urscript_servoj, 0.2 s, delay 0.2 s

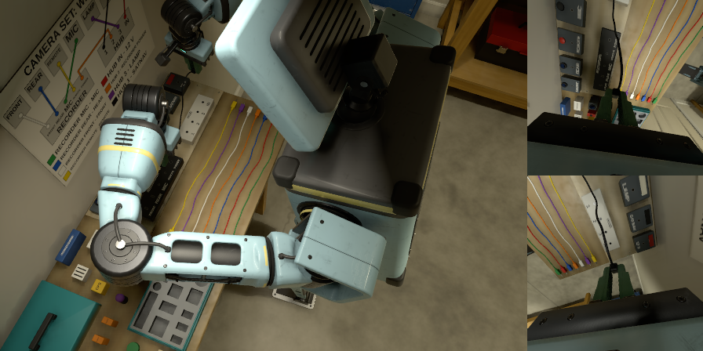R joints 117 33 -98 98 -86 92 -19, 490 -171 203, 4 -12 -99, 99 -11 5, 12. L joints 115 27 -95 101 -83 95 -15, 449 116 204, -1 12 -99, -100 -3 1, 12. Torso joints 484. Base. Camera 74 460 1113, 13 -40 -91, -93 -36 3
servoj([2.0425, 0.5771, -1.7102, 1.7083, -1.4934, 1.6140, -0.3381]) # right
rq_move(227) # right
servoj([2.0149, 0.4718, -1.6553, 1.7671, -1.4440, 1.6570, -0.2580]) # left
rq_move(227) # left
set_torso([0.484])
set_base([0.000, 0.000, 0.0000])

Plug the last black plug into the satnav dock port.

servoj([1.9819, 0.6198, -1.5788, 1.5352, -1.4136, 1.4549, -0.4869]) # right
rq_move(255) # right
servoj([1.9517, 0.3841, -1.5138, 1.6407, -1.3966, 1.4872, -0.2855]) # left
rq_move(255) # left
set_base([0.000, 0.000, -0.0001])
